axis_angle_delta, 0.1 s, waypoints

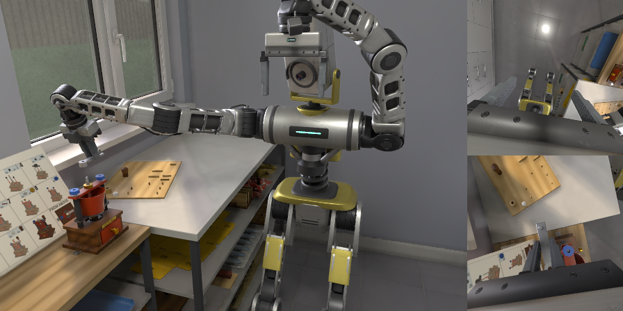R 317 -649 245, -33 0 -94, 0 100 0, 17. L 401 13 486, 0 0 -100, 0 -100 0, 110. Base. Camera 1197 189 624, -88 -35 -33, -36 93 -3

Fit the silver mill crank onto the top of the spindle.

right position: 0.2 0.0 -0.1; rotation: -0.11 0.99 0.05 0.1; gripper: 0.0
left position: 0.2 0.1 -0.1; rotation: -0.09 0.99 0.07 0.1
base: 2.6 0.0 0.0
